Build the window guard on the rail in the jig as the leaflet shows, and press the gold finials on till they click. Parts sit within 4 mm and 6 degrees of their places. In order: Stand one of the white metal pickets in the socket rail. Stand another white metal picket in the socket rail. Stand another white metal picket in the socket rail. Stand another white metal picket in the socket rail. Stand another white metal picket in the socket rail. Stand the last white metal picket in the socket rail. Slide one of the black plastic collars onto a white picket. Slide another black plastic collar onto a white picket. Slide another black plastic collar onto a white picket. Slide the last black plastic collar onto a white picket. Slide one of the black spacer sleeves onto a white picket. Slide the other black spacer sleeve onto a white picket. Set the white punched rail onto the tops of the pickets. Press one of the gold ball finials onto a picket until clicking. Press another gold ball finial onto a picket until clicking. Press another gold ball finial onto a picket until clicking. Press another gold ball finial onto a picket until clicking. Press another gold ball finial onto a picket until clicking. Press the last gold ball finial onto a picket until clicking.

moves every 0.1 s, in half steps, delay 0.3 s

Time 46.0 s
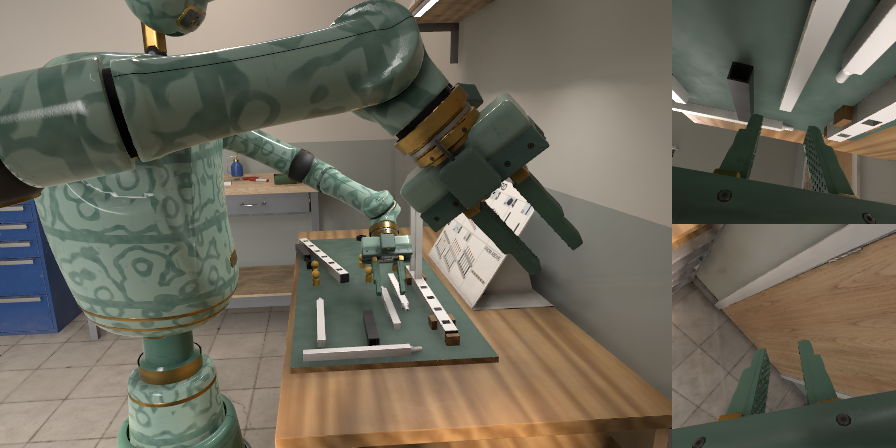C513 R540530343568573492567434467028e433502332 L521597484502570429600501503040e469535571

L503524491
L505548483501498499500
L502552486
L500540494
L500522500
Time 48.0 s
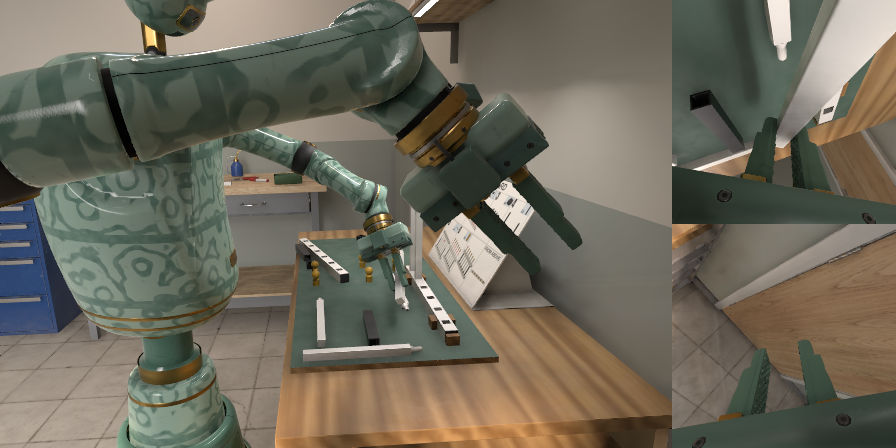C513 R540530343568573492567434467028e433502332 L526592484526580446584454473015e472530572

L529488522558534453500e521480481
L529490522561534458500
L529490522565534462500
L529492524567532467500
L532496527567530472500e526482464
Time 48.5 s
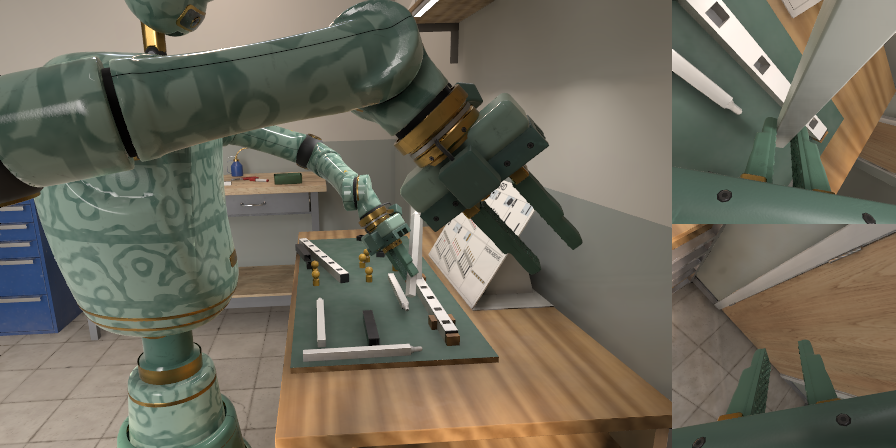C513 R540530343568573492567434467028e433502332 L533588490553581473540448424015e476525570

L533502526560526480500e524484462
L530514520541516486500e515496470
L523524513520506494500
L512518505
hold
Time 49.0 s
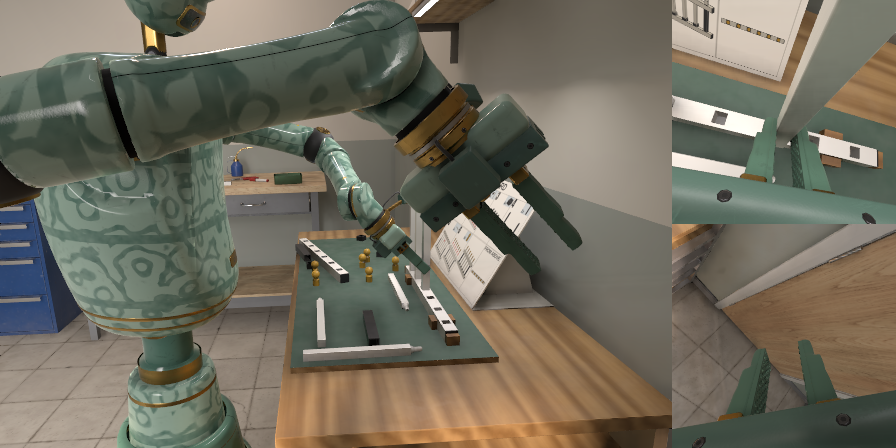C513 R540530343568573492567434467028e433502332 L542588496569572500505495400015e482520561

hold
hold
L499504501500502500500
L499510501
L499514501
L500512500
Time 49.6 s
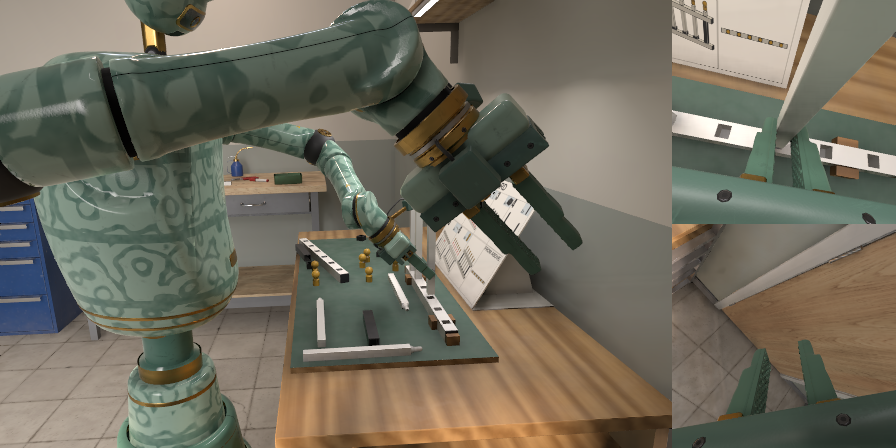C513 R540530343568573492567434467028e433502332 L545591497571571503504500400015e483521558

L500512500
L500512500
hold
hold
hold
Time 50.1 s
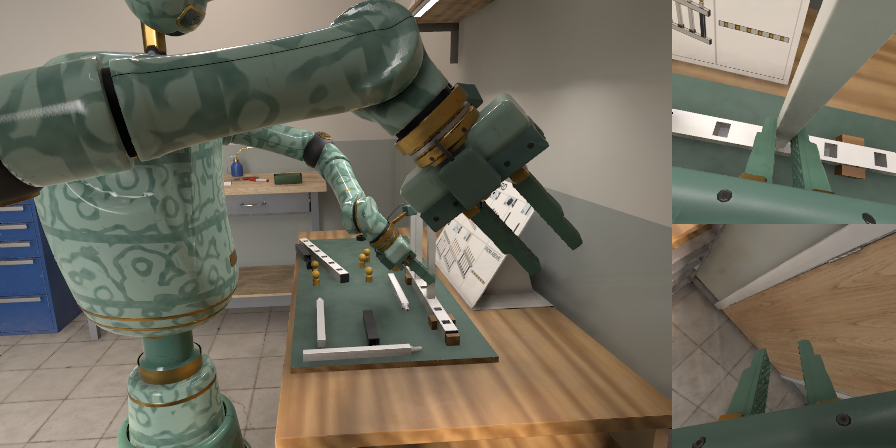C513 R540530343568573492567434467028e433502332 L545594497571571502503500400015e482523557

L499510501
L499520501
L499518501
L500510500501500501513
hold
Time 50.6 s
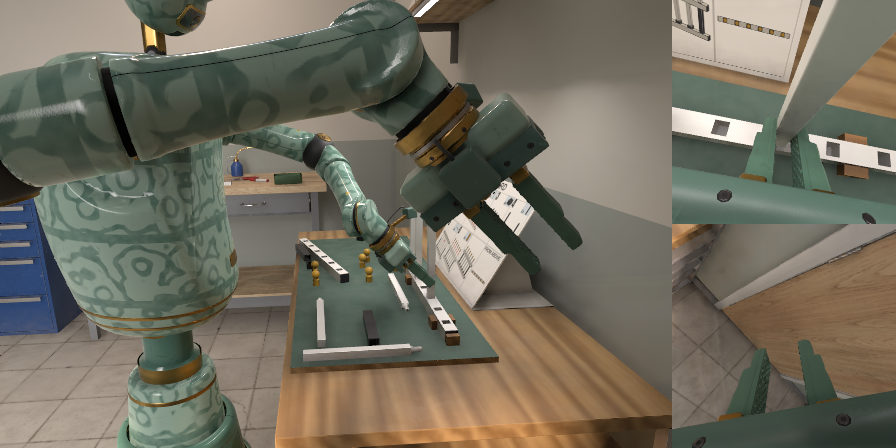C513 R540530343568573492567434467028e433502332 L545597497571571502503500400015e482525557

L497500500
hold
L494496500
L474480498
L450464492494498500500e496486521
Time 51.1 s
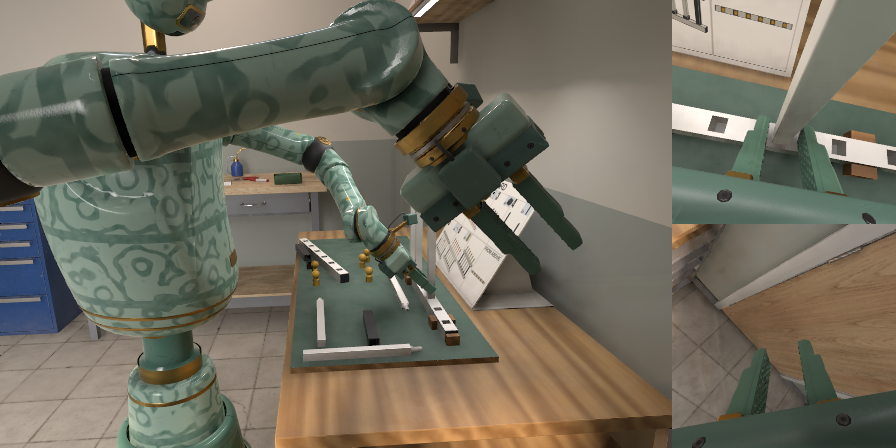C513 R540530343568573492567434467028e433502332 L545599497570571502503500400028e482526556

L426464480475490507500e490494531
L414476469455480516500e479510538
L420490466440472523500e472520539
L432498467432468529512e467522541
L439502468432466535500e467522538
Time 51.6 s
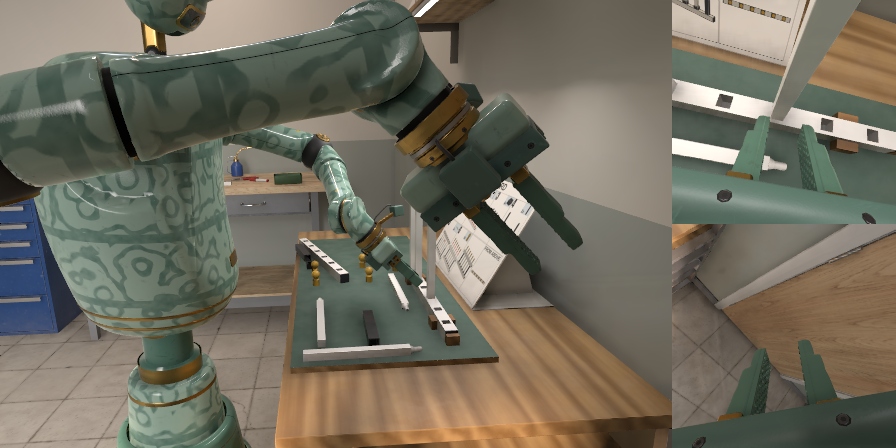C513 R540530343568573492567434467028e433502332 L535593495569573499506492401028e480524561

L439502468435464540500e466522534
L441502469439464545500e467522529
L439502468441462549500e467520527
L439502468445462553500e471518522
L441502469448464556500e474516519
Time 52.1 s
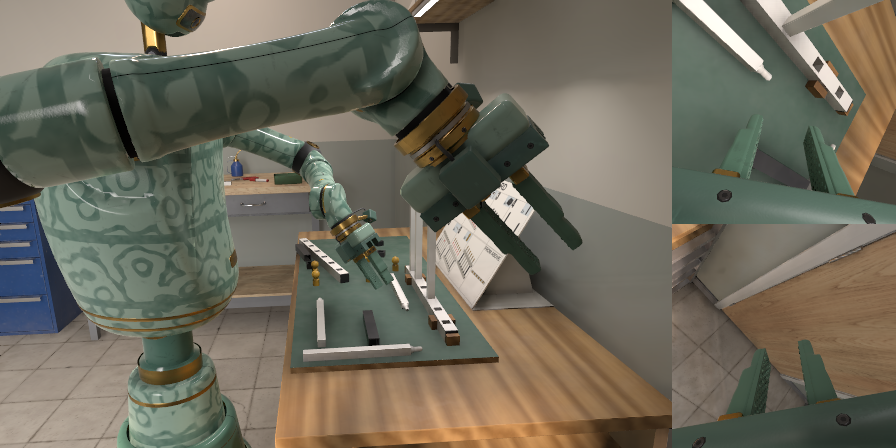C513 R540530343568573492567434467028e433502332 L516592486550581471544447427040e472530571

L441504469454466558500
L437504468458466562500
L431504466463468566500
L429508464468472563500
L442518468480482542500
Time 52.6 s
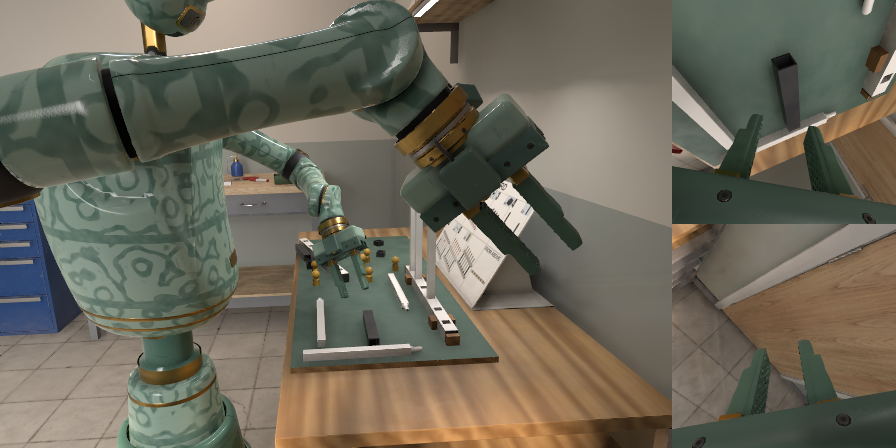C513 R540530343568573492567434467028e433502332 L498593477521578442591462482040e463536577

L458526475491492522500e481534488
L477518487e484526491
hold
hold
L500500500500500500500
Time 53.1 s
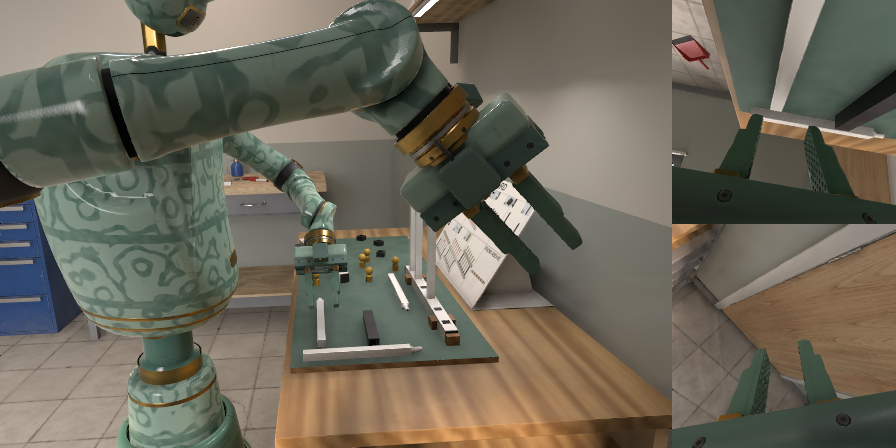C513 R540530343568573492567434467028e433502332 L484596469503571429600499504040e459543576

L500500500
hold
hold
hold
L499500499
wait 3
L500524492
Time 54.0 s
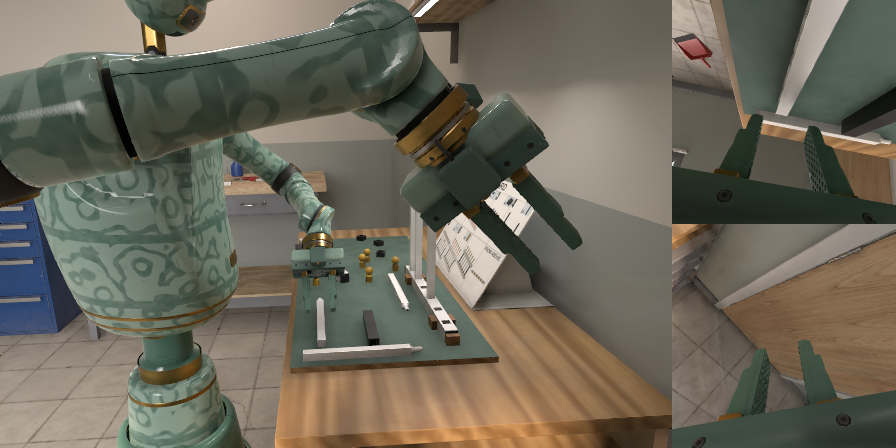C513 R540530343568573492567434467028e433502332 L483597469503570429600500504040e458544575

L501546484499500499500
L501548487
L501540496
L499522499
L499508501500500500460
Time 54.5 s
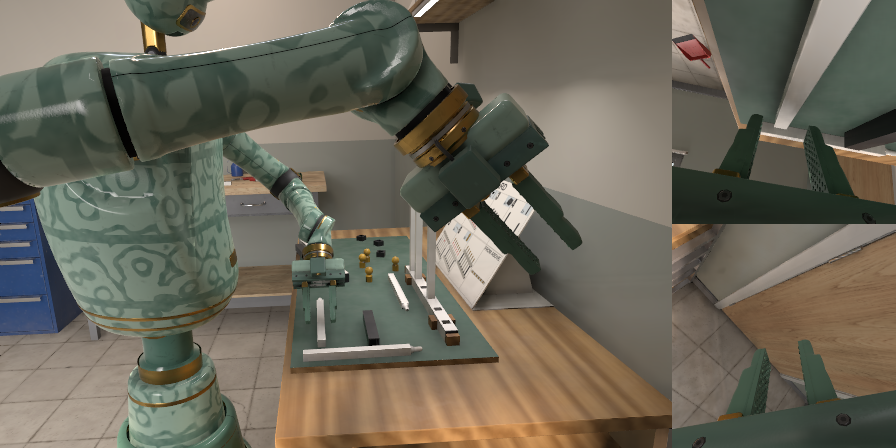C513 R540530343568573492567434467028e433502332 L483604466503570429600500503040e458547573

hold
hold
hold
L500494500
L504472501
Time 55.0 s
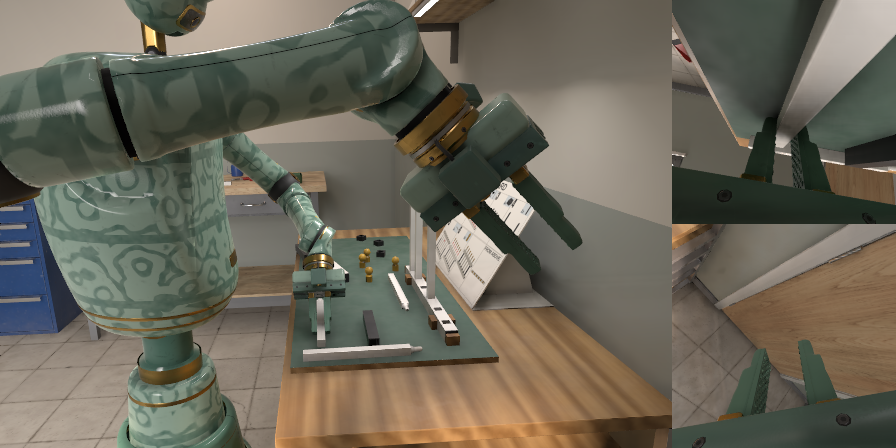C513 R540530343568573492567434467028e433502332 L483608466503570429600500503015e457549571

L514450502500500497500
L543442507508506483500
L567450513516516465500
L571464515524524451500
L567478516531528441500
L563484515536530438500e532476483
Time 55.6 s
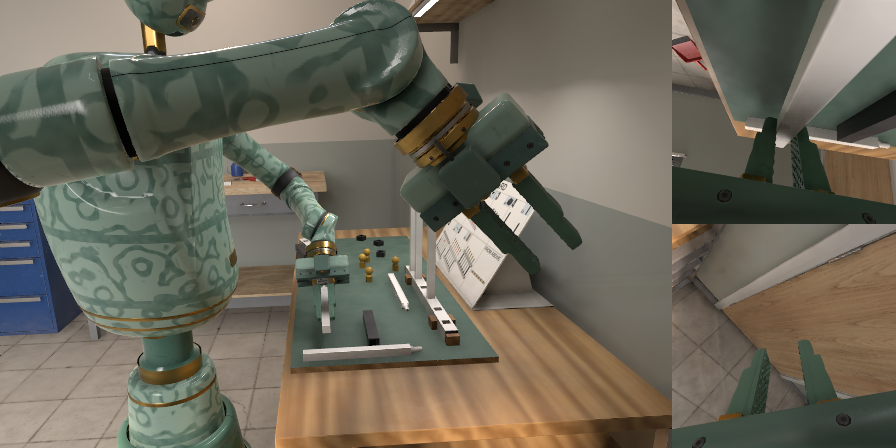C513 R540530343568573492567434467028e433502332 L487599467506571430600494502015e460545572

L561486516540532439500
L561488516545532443500
L561488516548532449500
L560486515551534454500
L561486516555534456500
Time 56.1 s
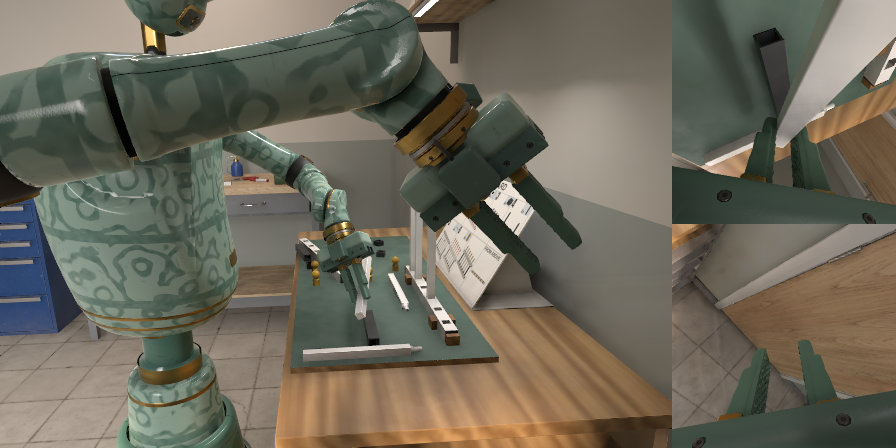C513 R540530343568573492567434467028e433502332 L506593471529580448580449467015e469538569

L560486518558534458500e538466459
L559486519560532463500e538464456
L559486519564532467500e535466451
L560488518563530471500e529468448
L569490517557524477500e525470450
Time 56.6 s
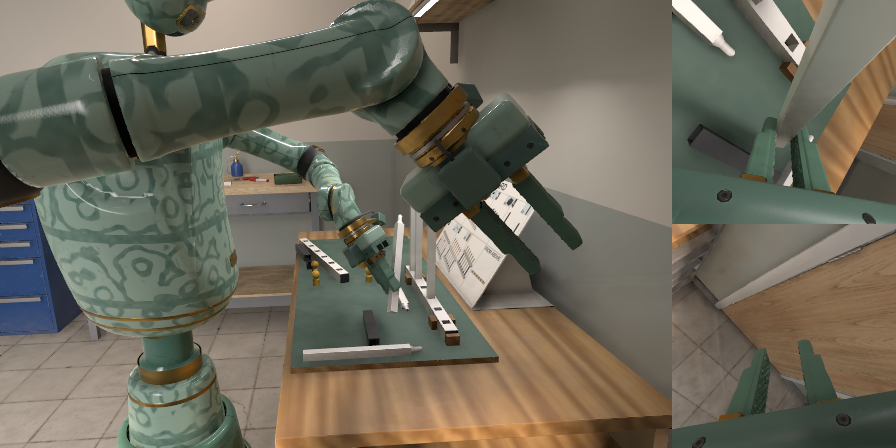C513 R540530343568573492567434467028e433502332 L523590476553581474537450421015e479531559

L570496516548518484500e518478454
L551510512527510492500e510494469
L530520506508504497500
L513516504
hold
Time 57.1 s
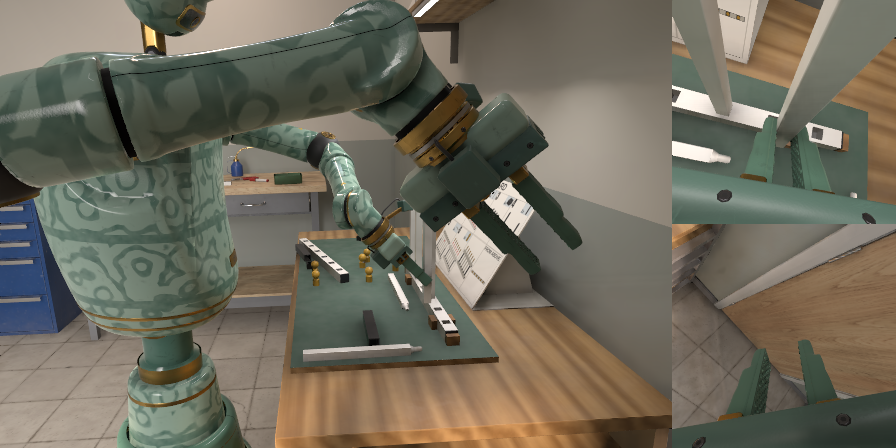C513 R540530343568573492567434467028e433502332 L541588481569572501505496400015e486522546

hold
hold
L499504499500500503500
L500508500
L499510501
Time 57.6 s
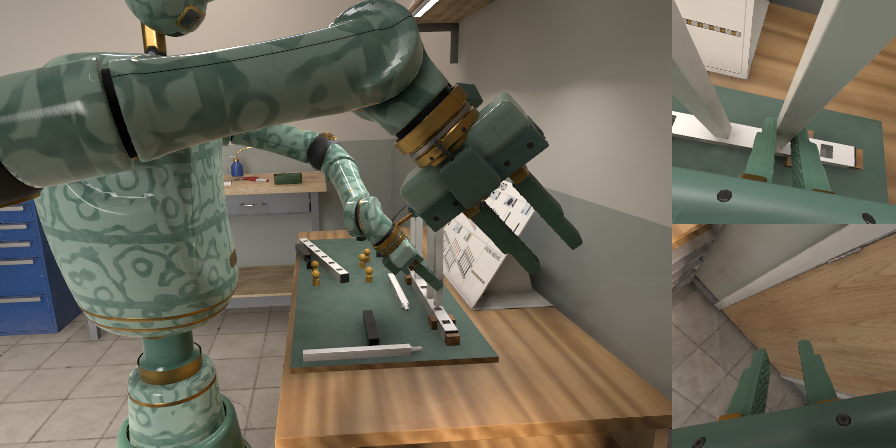C513 R540530343568573492567434467028e433502332 L545591481571571502503500400015e486523544

L497512500
L499512499
L499512499
hold
L497502500
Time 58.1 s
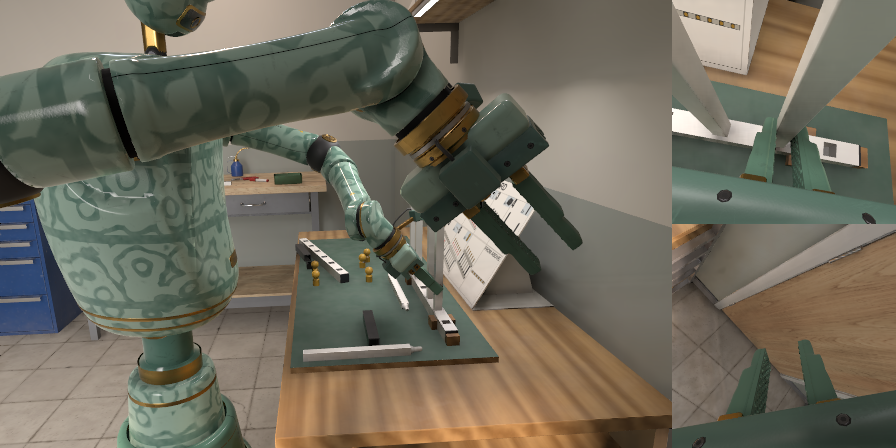C513 R540530343568573492567434467028e433502332 L545594481570572502503500400015e486524543

hold
hold
L500510500
L500520500
L500518500
L499508501500500500513
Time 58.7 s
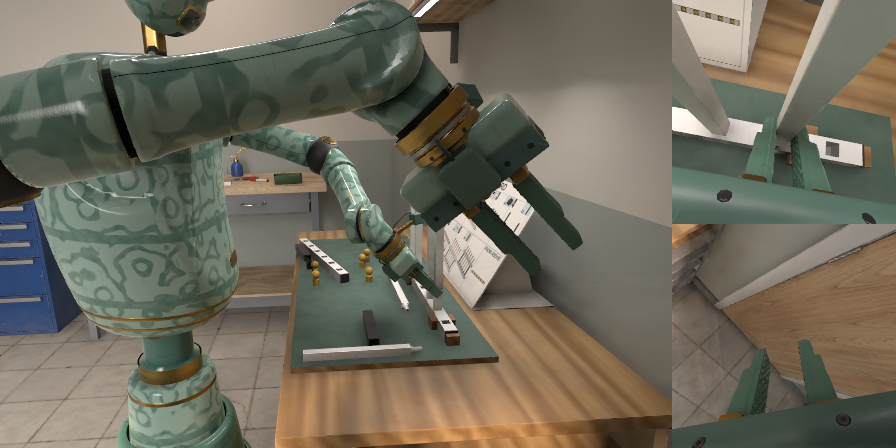C513 R540530343568573492567434467028e433502332 L545595481570572502503500400015e486526543

L497502500
hold
L500500500
L497496500
L477478498
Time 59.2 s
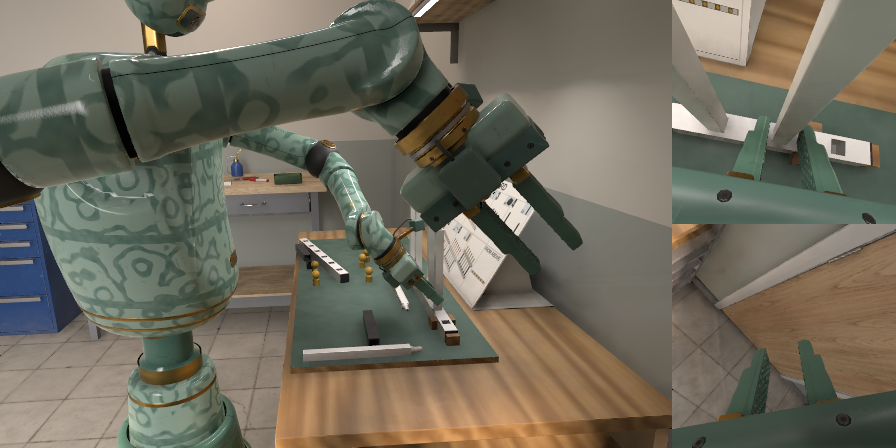C513 R540530343568573492567434467028e433502332 L545599481570572502503500400028e485528542

L455460499501502501500e505478521
L436460501513514509500e506466522
L429472505525528520500e509460519
L440486520535544530500
L459500538541554535512
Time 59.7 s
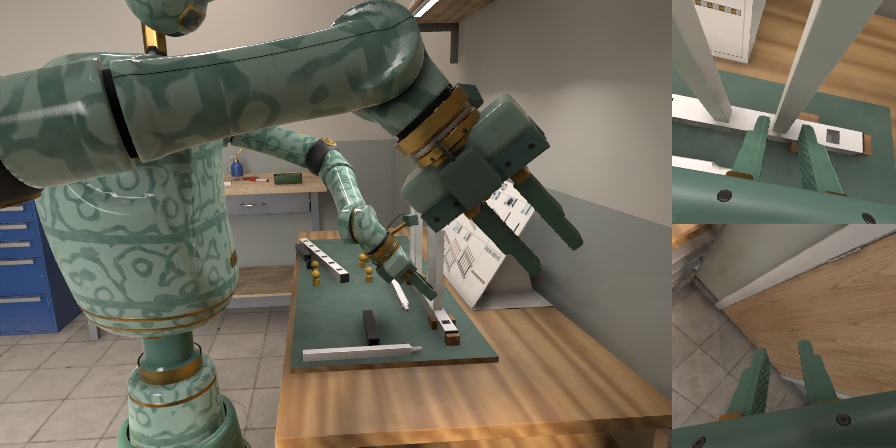C513 R540530343568573492567434467028e433502332 L540594481569572502502500400028e486526545

L475506548538560538500
L482506554534564540500
L486504556530566539500
L488504554524568539500
L491504557521572539500
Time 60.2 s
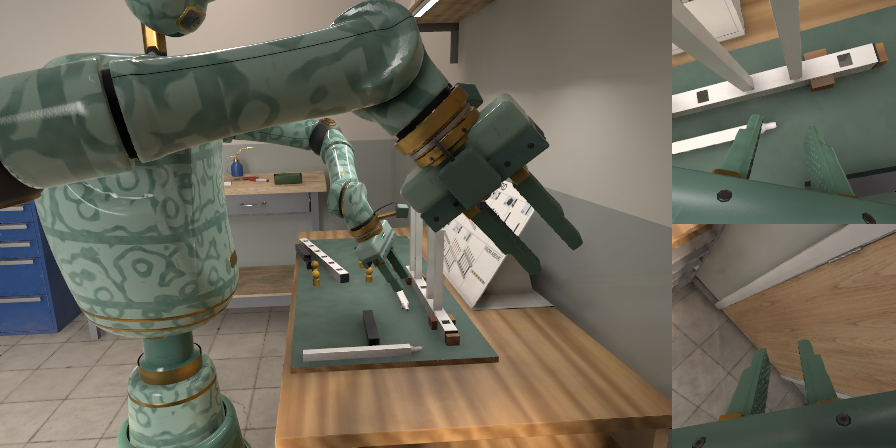C513 R540530343568573492567434467028e433502332 L526592490545589501451526416040e487511555

L495504555516572539500
L510502548508568535500
L524504539504564531500
L526520525502542521500
L520532508502518510500
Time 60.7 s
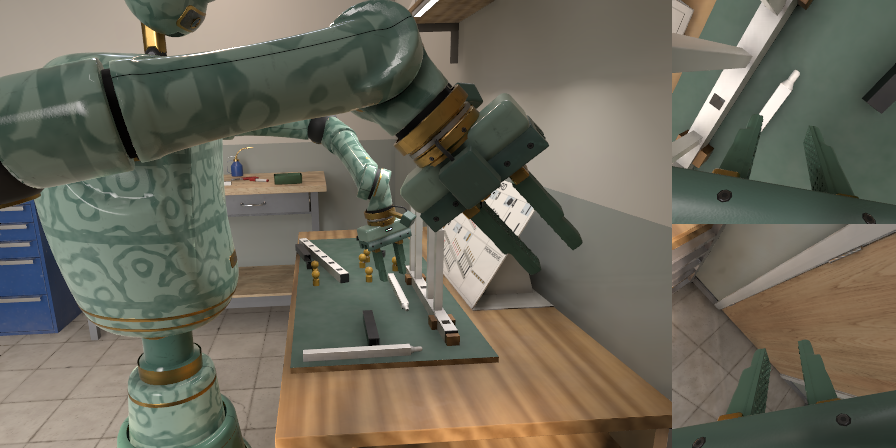C513 R540530343568573492567434467028e433502332 L524593503515599500408514464040e485507561

L510524501
hold
L500500500
hold
L500504500
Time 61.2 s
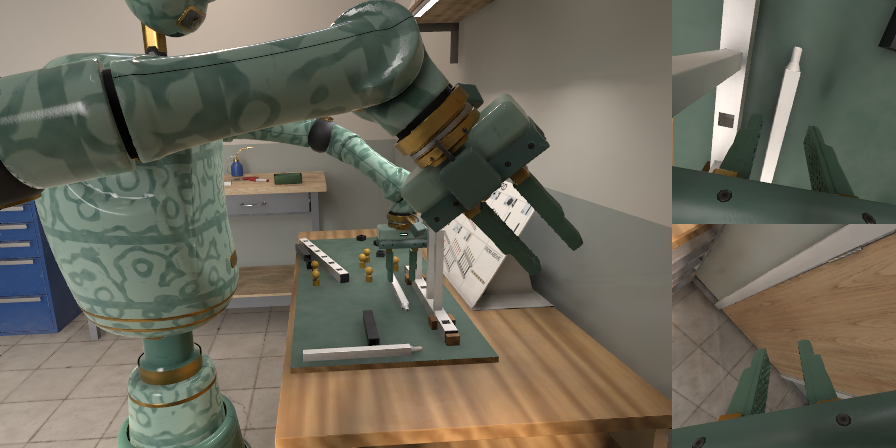C513 R540530343568573492567434467028e433502332 L530598508498600500400498495040e485513557

L500520500
L499536501
L499542501
L500542500
L500532500500502497500
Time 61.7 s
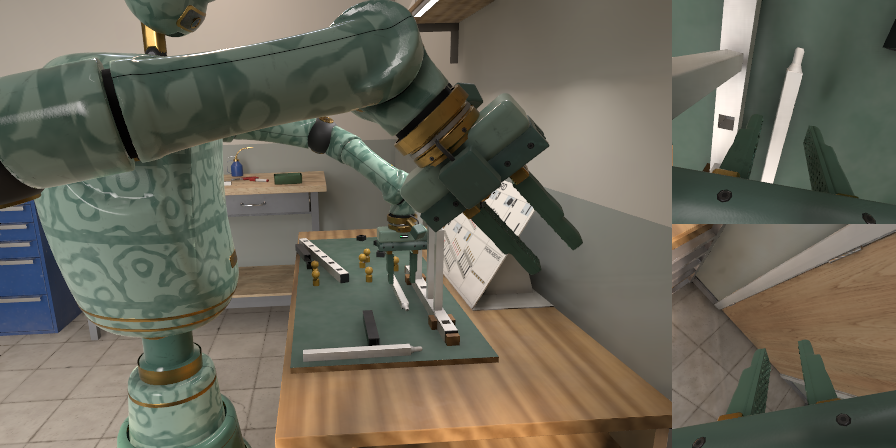C513 R540530343568573492567434467028e433502332 L530600508499600500400499495040e485514557

L499522499
L499512501
L499506501500500500460
hold
hold
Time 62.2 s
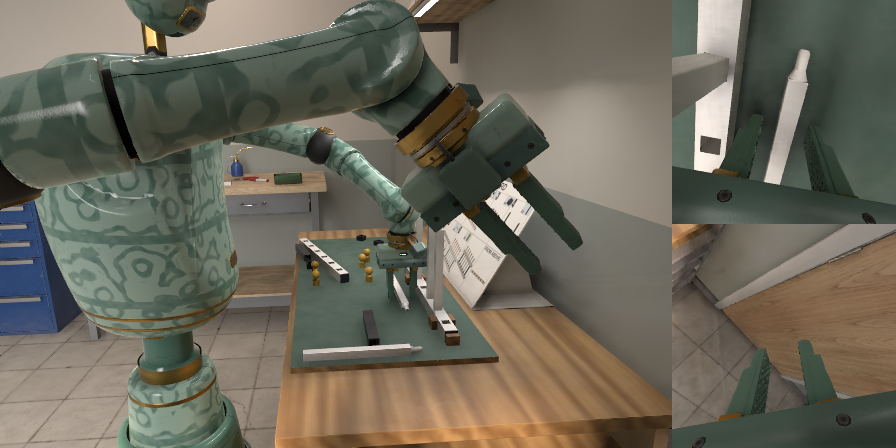C513 R540530343568573492567434467028e433502332 L530610508500600500400500496040e485521554

hold
L500494500
L497470500
L493444499500498497500e504458520
L480442501501490490500
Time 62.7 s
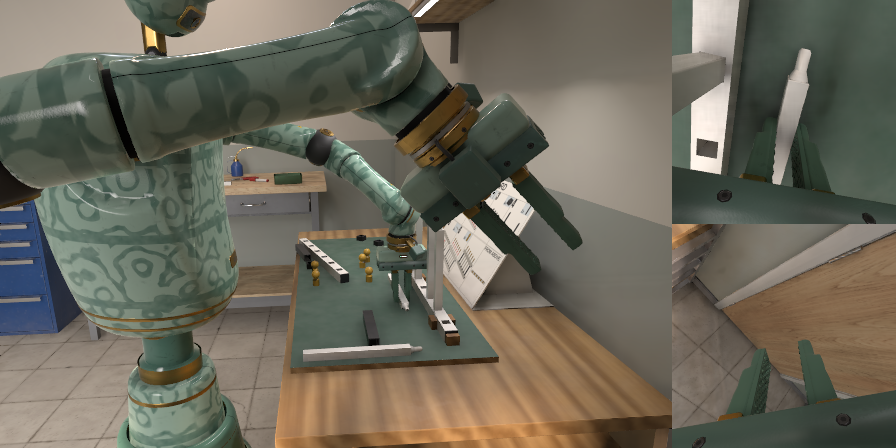C513 R540530343568573492567434467028e433502332 L530610509500600500400500496015e485521554

L469450501499478480500
L476454502497466468500
L490452505494458459500
L499452504488454454500
L503452506486454451500
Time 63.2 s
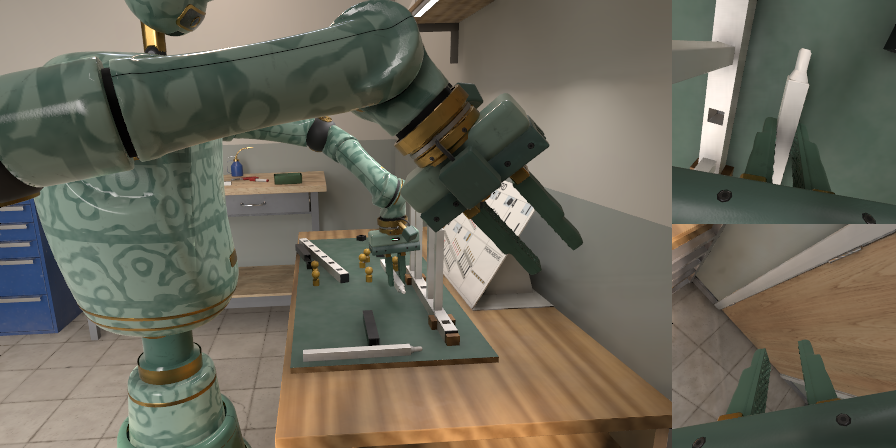C513 R540530343568573492567434467028e433502332 L526599509508600500401508488015e484512562

L509450505480456448500
L510450507476456450500
L510448507471458449500
L510446507470462447500
L513446507466466449500
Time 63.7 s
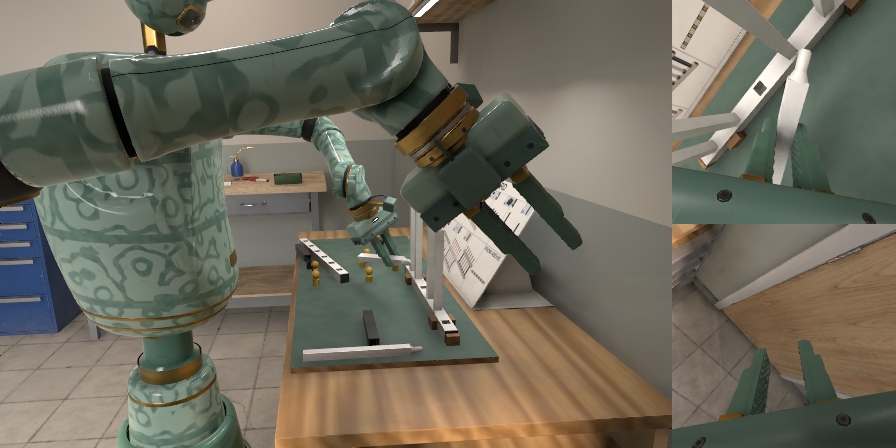C513 R540530343568573492567434467028e433502332 L525586510550587501426543447015e479507572

L514446508463470449500
L517448508461474448500
L522450509457476446500e479546505
L529456508456482448500e484540499
L537464507456486448500e487540493
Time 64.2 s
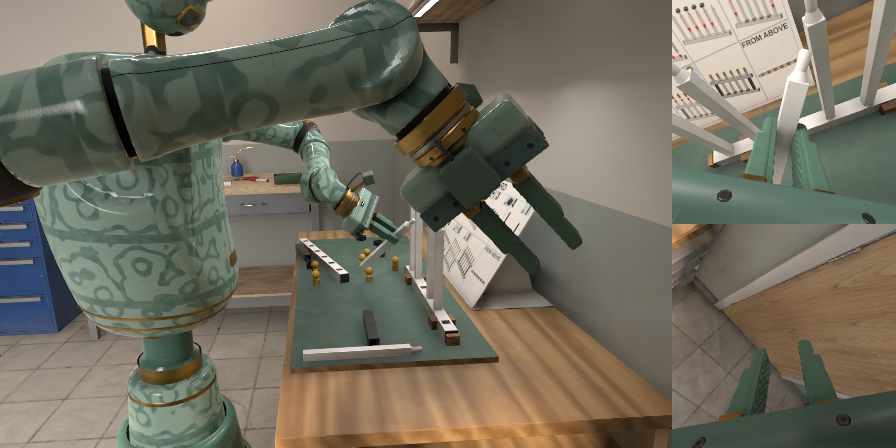C513 R540530343568573492567434467028e433502332 L529569511586551502477542413015e471520579

L551482507459490450500e495540482
L558500505465496459500e503536473
L548518504478498477500e506526476
L533528503
L514522502500500500500
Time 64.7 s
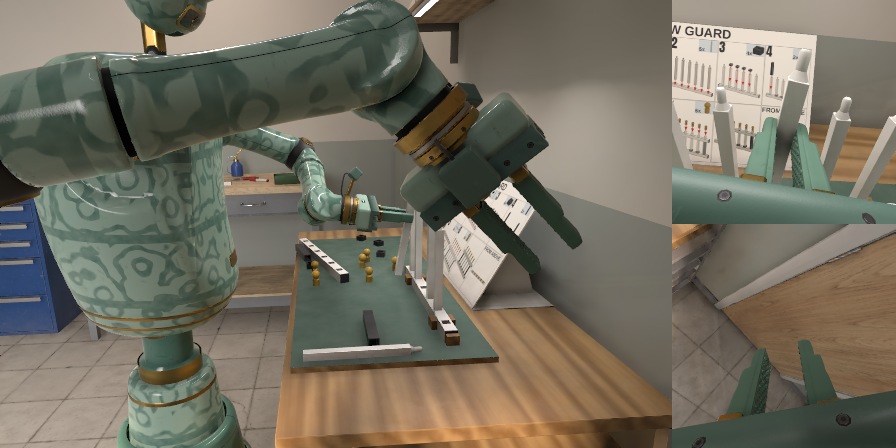C513 R540530343568573492567434467028e433502332 L538560513599511503502510401015e468528577

hold
hold
hold
hold
hold
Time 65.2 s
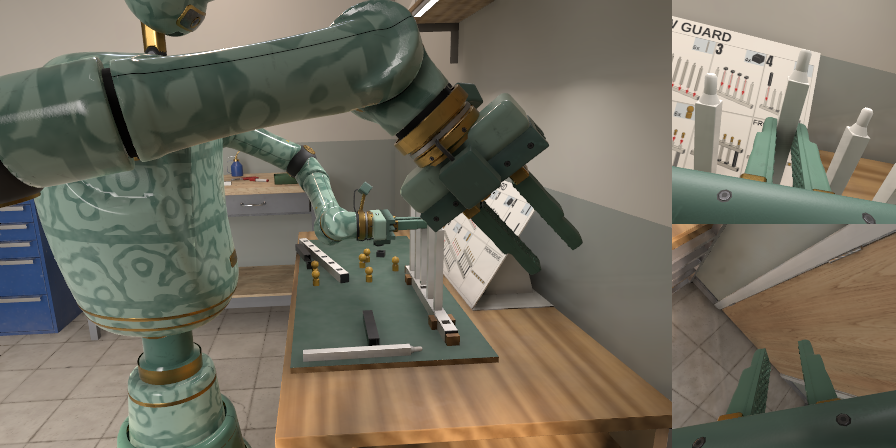C513 R540530343568573492567434467028e433502332 L546564513600501503503500400015e469532573

L501504501
L501510501500498497500
L500512500
L499512499500500500500
L499512499
L499514501
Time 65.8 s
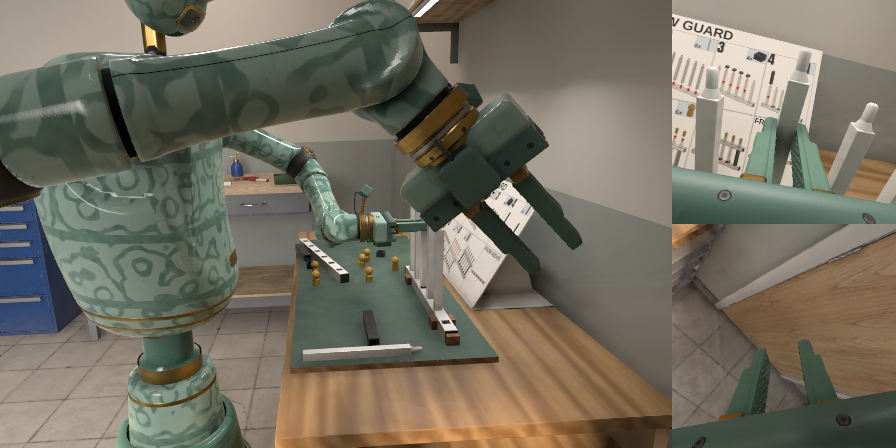C513 R540530343568573492567434467028e433502332 L546566513600500504504500400015e469533573

L500516500
L501516501
hold
hold
L499500501
